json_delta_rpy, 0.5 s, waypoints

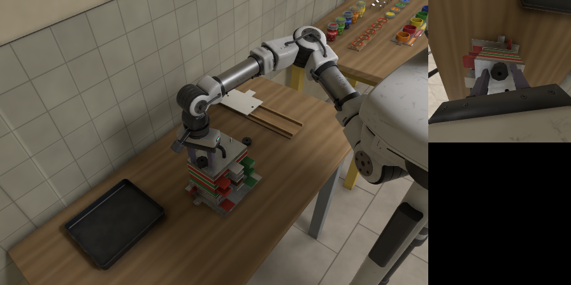R 607 273 159, 0 0 -100, 85 52 0, 46. Base. Camera 53 582 856, 60 -39 -70, -60 -80 -7

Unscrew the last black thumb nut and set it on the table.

{"arm": {"position": {"x": 0.1, "y": -0.1, "z": 0.0}, "grip": 0.22}}
